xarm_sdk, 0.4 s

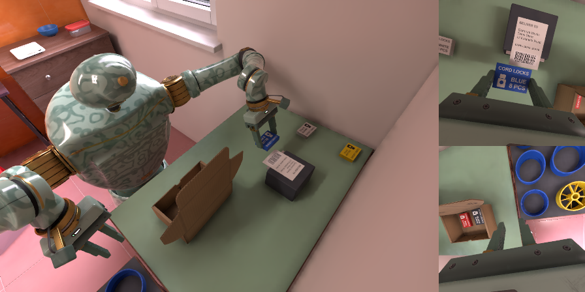R 493 -222 183, 25 18 -95, 5 -98 -17, 29. L 541 314 120, 34 1 -94, -1 -100 -1, 70. Base. Camera 801 -160 686, -48 46 -75, 74 68 -6
right.set_servo_cartesian([493.4, -221.6, 183.0, -169.6, -14.8, 0.5])
right.set_gripper_position(227)
left.set_servo_cartesian([541.0, 313.5, 120.4, -179.2, -19.9, -1.0])
left.set_gripper_position(542)
base.move(0.0, 0.0, 0.0)

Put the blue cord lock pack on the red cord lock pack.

right.set_servo_cartesian([493.5, -221.7, 183.0, -169.7, -14.8, 0.5])
left.set_servo_cartesian([479.2, 228.5, 118.9, -179.6, -19.3, 0.4])
left.set_gripper_position(520)
base.move(0.0, 0.1, 0.0)
